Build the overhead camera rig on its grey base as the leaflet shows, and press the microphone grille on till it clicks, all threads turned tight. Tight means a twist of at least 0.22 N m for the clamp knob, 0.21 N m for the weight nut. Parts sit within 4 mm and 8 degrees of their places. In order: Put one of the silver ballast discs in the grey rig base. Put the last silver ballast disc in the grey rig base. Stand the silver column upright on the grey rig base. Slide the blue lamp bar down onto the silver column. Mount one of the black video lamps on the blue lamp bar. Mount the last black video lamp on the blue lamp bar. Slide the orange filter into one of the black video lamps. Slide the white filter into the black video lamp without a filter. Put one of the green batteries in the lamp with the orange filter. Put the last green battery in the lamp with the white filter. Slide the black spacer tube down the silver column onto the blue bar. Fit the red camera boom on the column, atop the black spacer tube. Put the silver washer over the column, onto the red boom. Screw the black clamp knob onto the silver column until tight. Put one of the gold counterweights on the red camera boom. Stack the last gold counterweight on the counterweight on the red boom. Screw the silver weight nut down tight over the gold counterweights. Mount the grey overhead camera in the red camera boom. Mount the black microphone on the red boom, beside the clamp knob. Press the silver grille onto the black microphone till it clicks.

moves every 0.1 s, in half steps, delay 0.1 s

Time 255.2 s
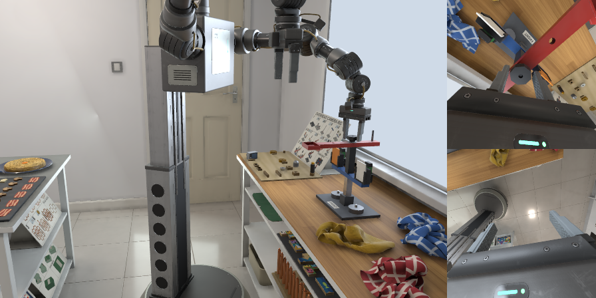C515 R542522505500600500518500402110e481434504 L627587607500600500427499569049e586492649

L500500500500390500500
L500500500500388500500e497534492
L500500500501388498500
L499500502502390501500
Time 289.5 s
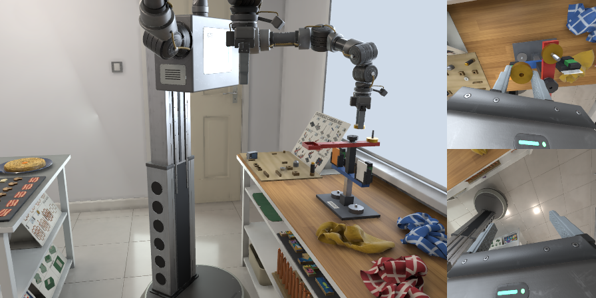C515 R514522493500600500498500400110e453434503 L642576622499600500487500401042e607487668

L519472443e478488422
L512492466e486500451
L506506485
hold
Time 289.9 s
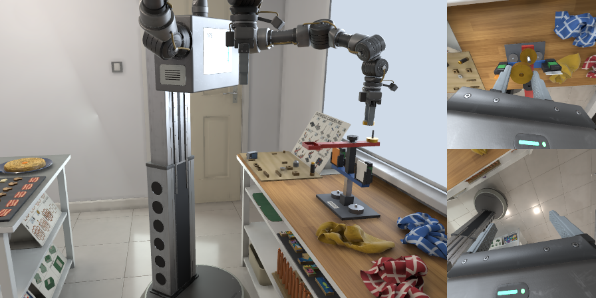C515 R513522493500600500498500400110e453434503 L645573614500600500488500401042e603486657

L502502501
hold
hold
hold
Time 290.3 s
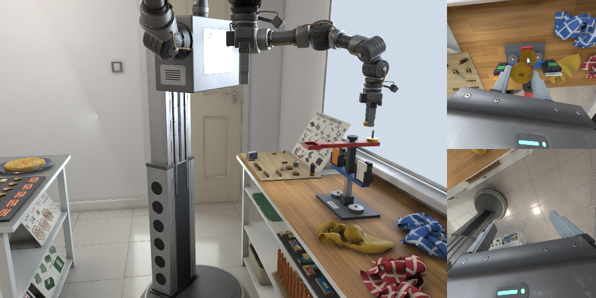C515 R514521493500600500498500400110e453434503 L645573614500600500488500401042e603487656

L512504486500496500500
L523510475500492500500
L519512475
L509510489
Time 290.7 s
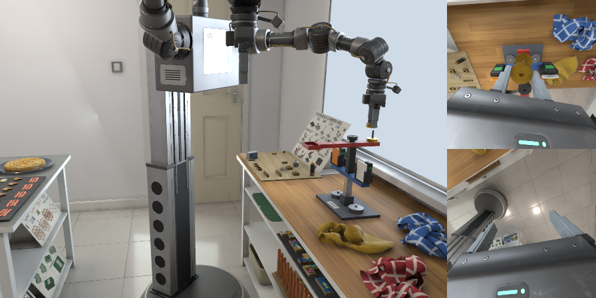C515 R514521493500600500498500400110e453434503 L648575611499600500491500400042e600490649

L501506498
L498508504
L498512504498500499500
L501518503
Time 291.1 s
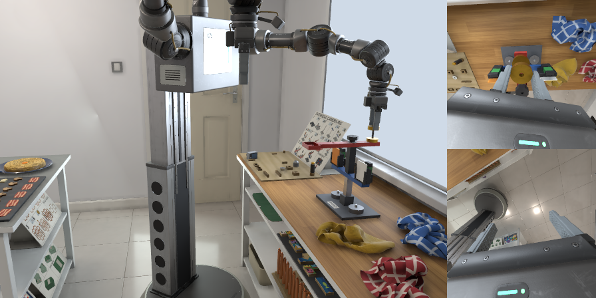C515 R514521493500600500498500400110e453434503 L648577610500600500491500400042e599493646

L500512500
hold
hold
hold
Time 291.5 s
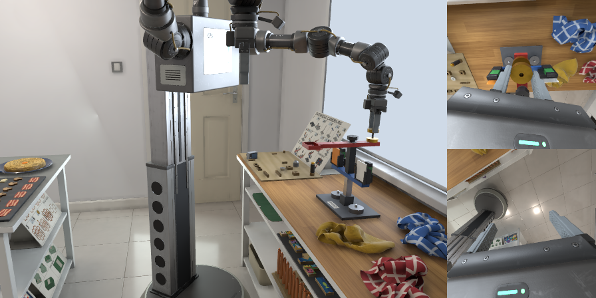C515 R514522493500600500498500400110e453434503 L648579610500600500491500400042e599494647

hold
hold
hold
L500516500
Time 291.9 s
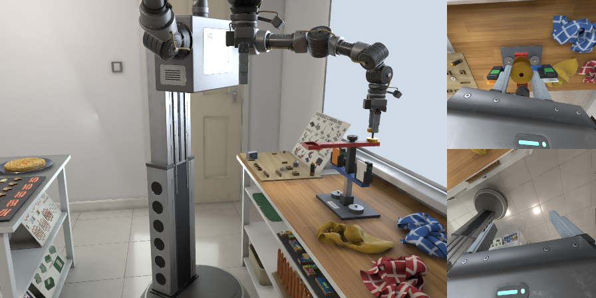C515 R514521493500600500498500400110e453434503 L648579610500600500491500400042e599494647

L500532500
L500536500
L500526500
hold
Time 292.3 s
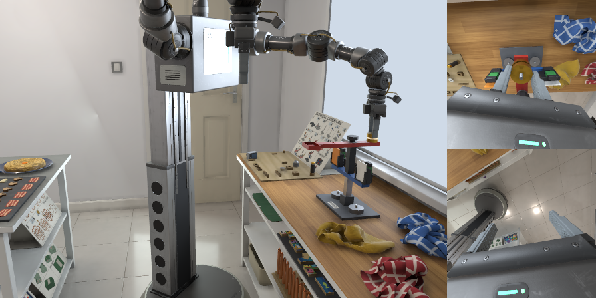C515 R514522493500600500498500400110e453434503 L648584610500600500491500400042e599498645

L499504502
hold
hold
hold
L500502500500500500511
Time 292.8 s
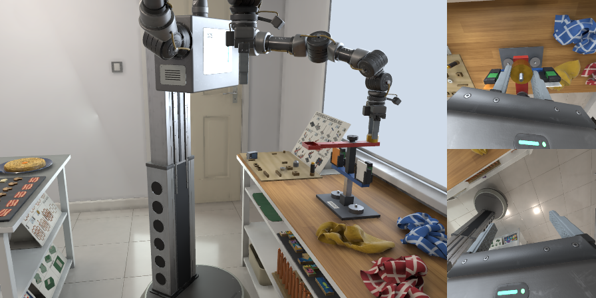C515 R513522493500600500498500400110e453434503 L648585610500600499491499400041e598499645

hold
hold
hold
hold
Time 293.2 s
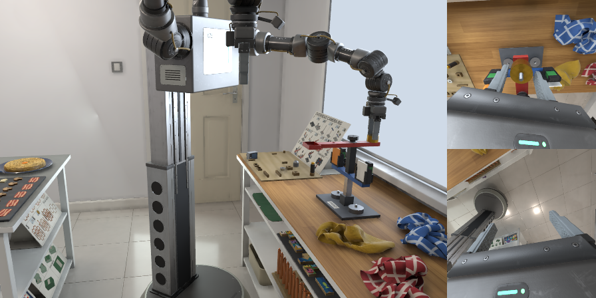C515 R514522493500600500498500400110e453434503 L648586610500600499491499400052e598499645

hold
L499476502
L498454506
L491446516
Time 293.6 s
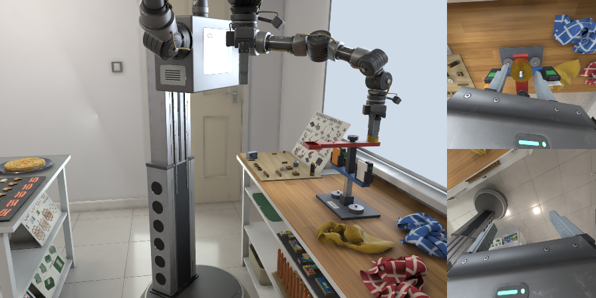C515 R514522493500600500498500400110e453434503 L648583610500600500491500400052e599498646

L480454528
L467464553
L452474573
L443490589e527466633
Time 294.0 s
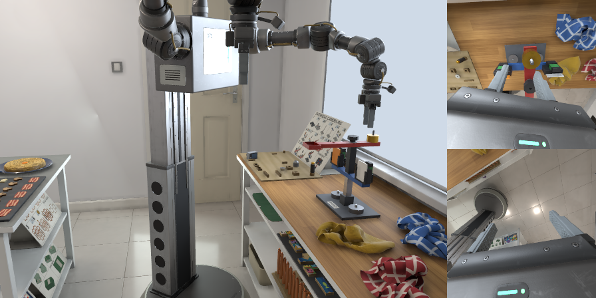C515 R513522493500600500498500400110e453434503 L642574620501600500491500400052e606486667

L437504599e517472631
L434520601501498503500
L433528598501496503497
L434538596501492503500
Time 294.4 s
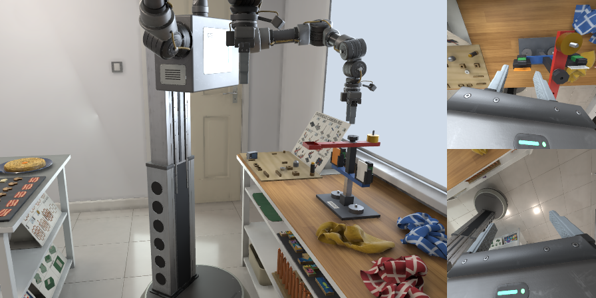C515 R514521493500600500498500400110e454434503 L631576637501600500492500400052e608483686

L438544598499486502500
L439548596499482502497
L439550594499480502497e482526590
L441554590502480501500
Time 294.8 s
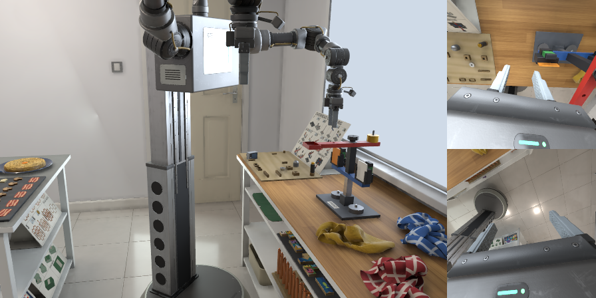C515 R514521493500600500498500400110e453434503 L617586659500600499503499400046e606489712

L442556588502478501500
L442560587500476500500
L445564585500476500496
L447568586500476500500
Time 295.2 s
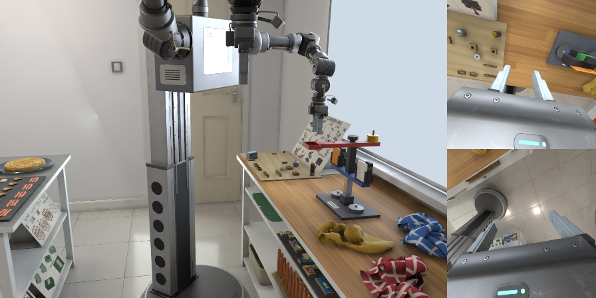C515 R514522493500600500498500400110e453434503 L606598676501600500519500402042e601497728

L446570584499476502500
L447570582499476502500
L448572578500476500500e461532557
L450576579500478500500e459534552
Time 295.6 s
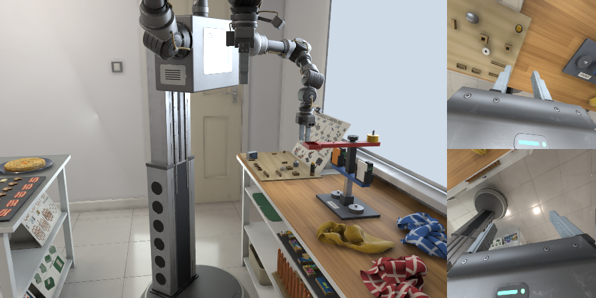C515 R514521493500600500498500400110e453434503 L597610691500600500534500406042e595503738

L451578575500478500500e457536551
L451580575500480500500
L454582574501480498500
L456584569498484499500
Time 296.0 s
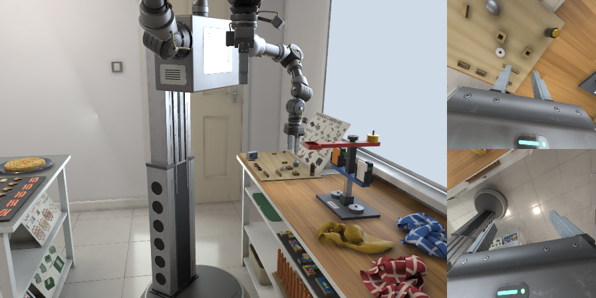C515 R514521493500600500498500400110e453434503 L587626706500600500547500412042e587510748

L461582562498486499500
L470568546e481536509
L479550530e488530502
L489532517e492524499
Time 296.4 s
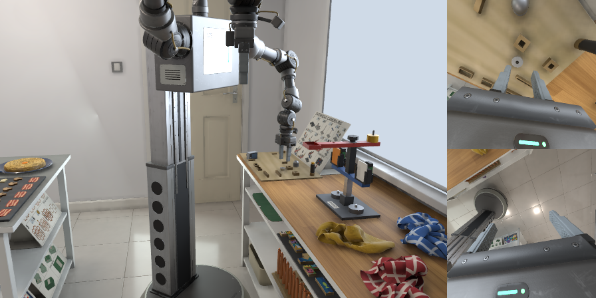C515 R514522493500600500498500400110e453434503 L579643718500600500554500416042e582519751

L494520508
L497510501
hold
hold
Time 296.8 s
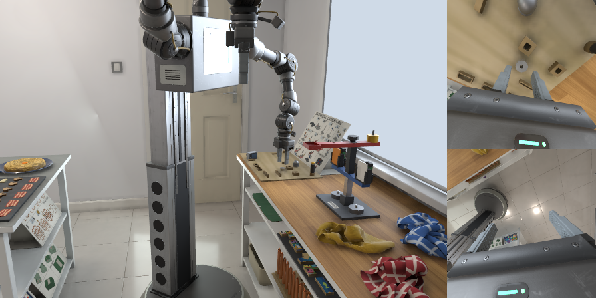C515 R514521493500600500498500400110e453434503 L579646719500600499554499416042e581521751

hold
L502520501502500501500
L504542502
L502550501
L502542501
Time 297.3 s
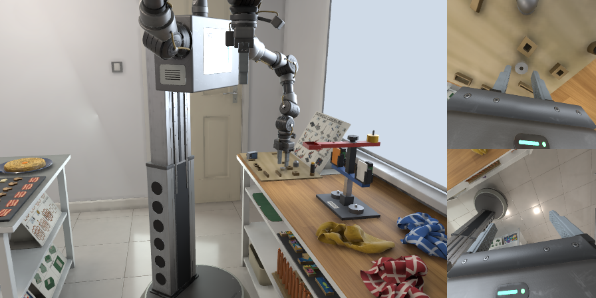C515 R513521493500600500498500400110e453434503 L579651719500600500554500416042e582526747

L499524502
hold
hold
L500500500500500500492
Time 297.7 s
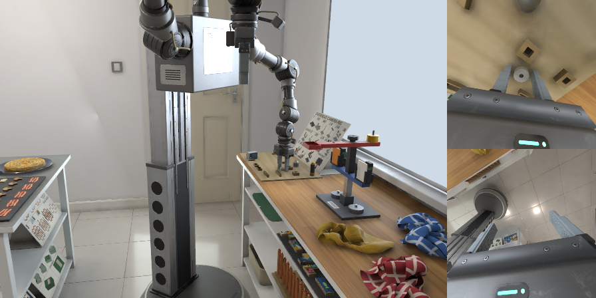C515 R514522493500600500498500400110e453434503 L579655719500600500554500416042e582528746

hold
hold
hold
L500498500500500500465
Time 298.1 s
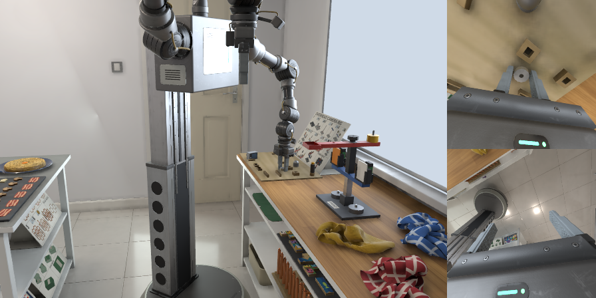C515 R514522493500600500498500400110e453434503 L579655719500600500554500416034e582528746

hold
hold
hold
hold
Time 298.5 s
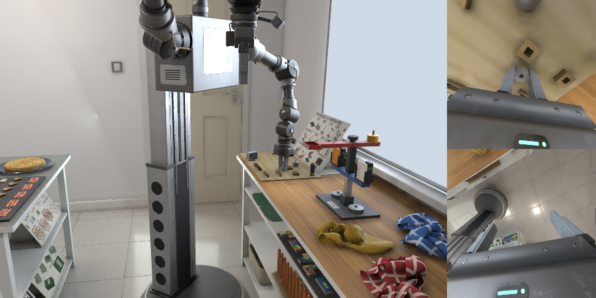C515 R514522493500600500498500400110e453434503 L579655719500600500554500416027e582528746

hold
L499476497500496500500
L499448491500492500500
L501424477500486500500
L502412458500478500500
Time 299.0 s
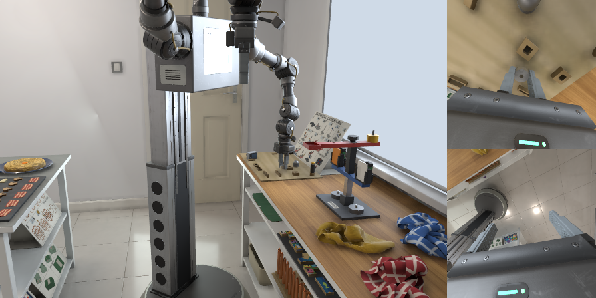C515 R514521493500600500498500400110e454434503 L579649718500600500557500418027e582522750

L507406442500472500500e512452507
L510408435502470501500
L515410428502468501500
L518416425502468501500
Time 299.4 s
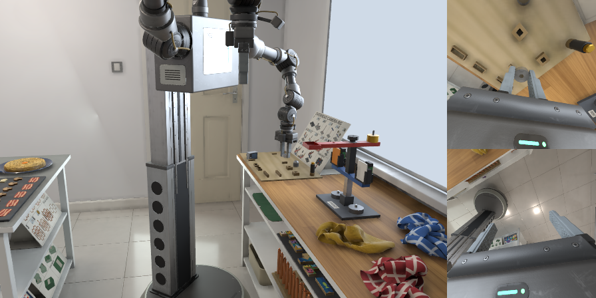C515 R513522493500600500498500400110e453434503 L580630707500600500572500430027e584514750

L522418420499466502500
L527422420499464502500
L531422415500462500500
L533426414502462501500
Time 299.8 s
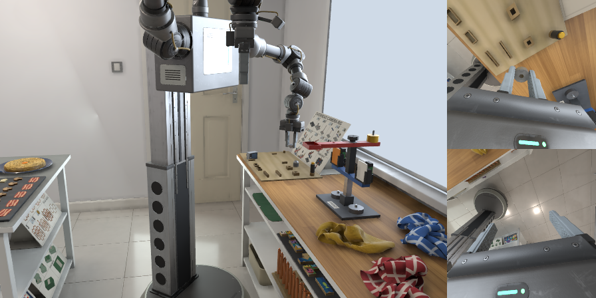C515 R514521493500600500498500400110e454434503 L584616693500600500585500447027e589511744

L535430415502462501500e551468424
L540434415502460501500
L543436412500460500500
L545440413500460500500e537464422
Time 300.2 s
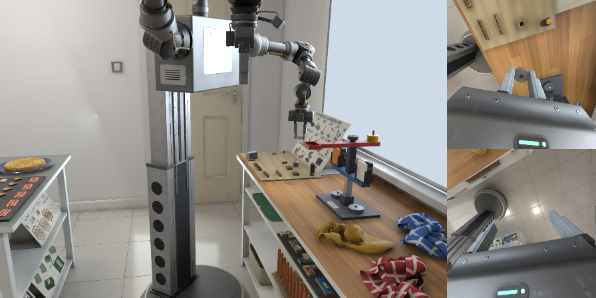C515 R514522493500600500498500400110e454434503 L593600674500600500597500475027e601504726

L549444412500460500500e535450417
L553446414500462500500e532440414
L558450413500462500500e524444417
L559452414500464500500e517458423
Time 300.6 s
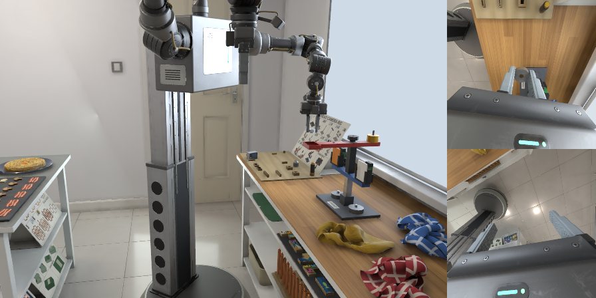C515 R514522493500600500498500400110e453434503 L603588656500600500600500502027e607494709

L562456413500464500500e513456417
L566460415500466500500e508458412
L569464416500468500500e504466413
L574470416500468500500e500482411
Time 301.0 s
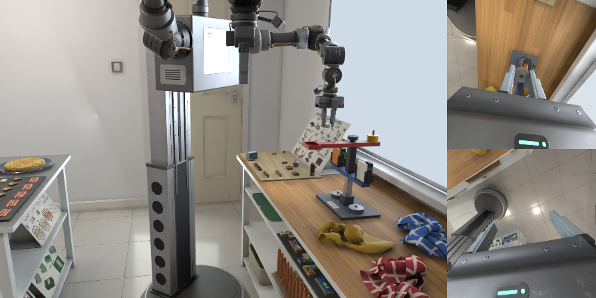C515 R514521493500600500498500400110e453434503 L616580639499600500596501527027e609486692

L575472419501470498500
L576476421499472497500
L579482425499476497500
L576488432498482499500
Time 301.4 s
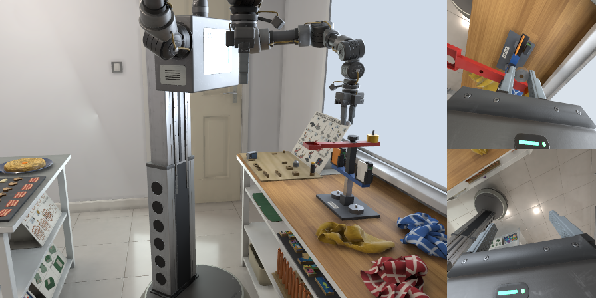C515 R514522493500600500498500400110e453434503 L629575624499600500590501544027e608485677

L561494447
L544498462501498498500
L528500479
L518500488
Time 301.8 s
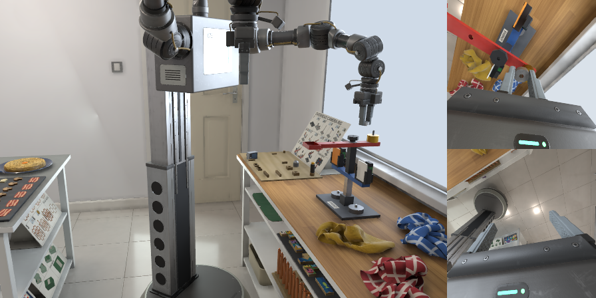C515 R514522493500600500498500400110e453434503 L642573613499600500586501551027e604487658

hold
hold
L501500503
hold
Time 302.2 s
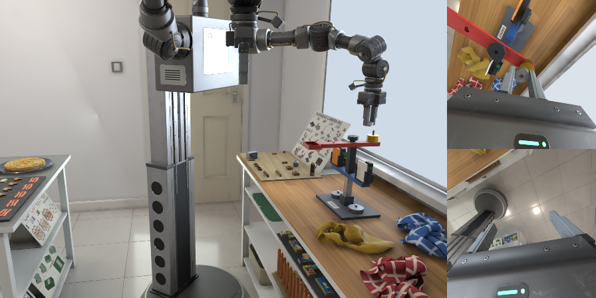C515 R514521493500600500498500400110e453434503 L644573611499600500586500551027e602488653

hold
L518508499500496500500
L534514497500492500500
L528514496
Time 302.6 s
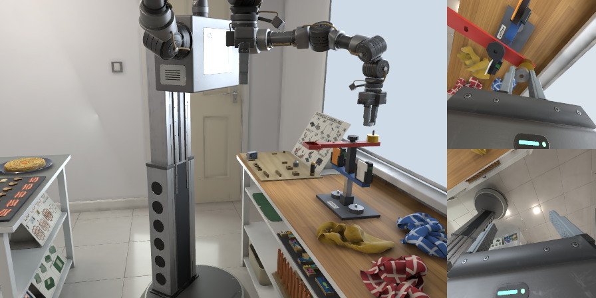C515 R513521493500600500498500400110e453434503 L646574611499600500585501553027e600491648

L512508496
L503508499
L499508502
L498514504
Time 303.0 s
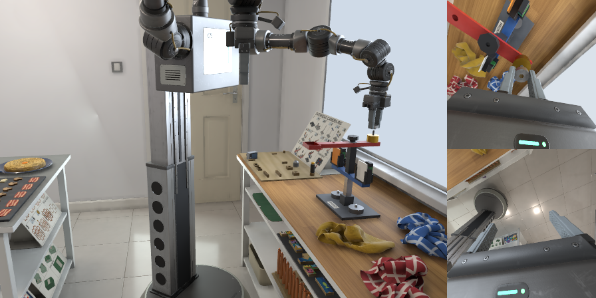C515 R514522493500600500498500400110e453434503 L649576611499600500584501554027e598494645

L499518502
hold
L498510499
hold
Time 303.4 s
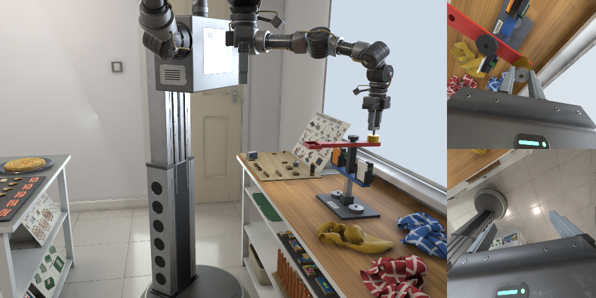C515 R513521493500600500498500400110e453434503 L649578611500600500584500554027e598495645

L498510499499500502500
hold
L497506501
L497498501
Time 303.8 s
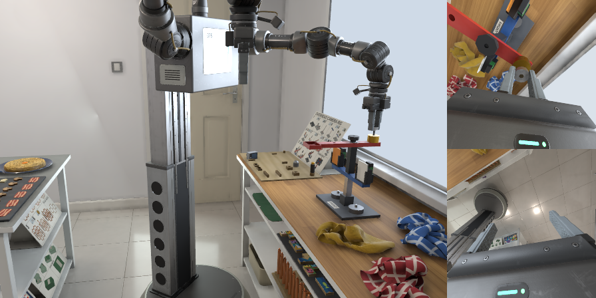C515 R513522493500600500498500400110e453434503 L649578611500600499584500554027e599495645

L497492501
L500488500
L500490500
hold
